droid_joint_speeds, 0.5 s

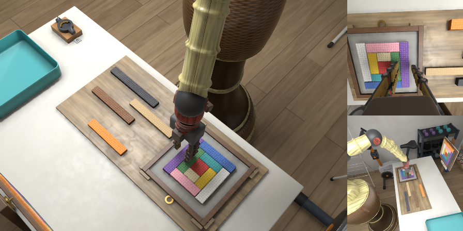R joints -8 39 37 77 0 26 26, 625 80 59, 0 0 -100, -31 -95 0, 39. Torso joints 376. Base. Camera 1104 232 1093, -48 -19 -86, -42 91 3

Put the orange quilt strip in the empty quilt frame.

[0.16, -0.06, -0.03, 0.03, 0.01, 0.06, -0.76, 0.71, 0.000, 0.000, 0.000, 0.000]
